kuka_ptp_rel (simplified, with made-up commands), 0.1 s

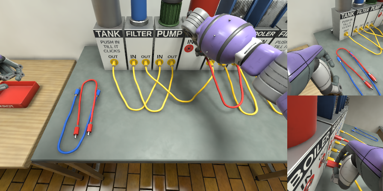R joints 93 24 -72 58 30 -96 127, 673 -274 120, 33 -1 -94, -2 -100 0, 1, tips 16 37 105, 19 61 107, 6 45 63, -10 43 56. L joints 32 72 4 93 98 -82 5, 426 397 191, -26 -41 -87, -96 18 21, 16, tips 17 -25 106, 17 -69 108, 6 -43 74, -10 -40 66. Torso joints 471. Base. Head 0 52. Camera 142 0 503, 62 0 -79, 0 -100 0

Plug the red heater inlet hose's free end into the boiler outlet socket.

R: PTP_REL {A1 0.03, A2 -0.14, A3 -0.01, A4 -0.19, A5 -0.02, A6 0.03, A7 -0.03}
R: GRIP(0.0)
L: PTP_REL {A1 0.23, A2 -0.05, A3 -0.21, A4 -0.15, A5 -0.03, A6 -0.04, A7 -0.07}
L: GRIP(16.0)
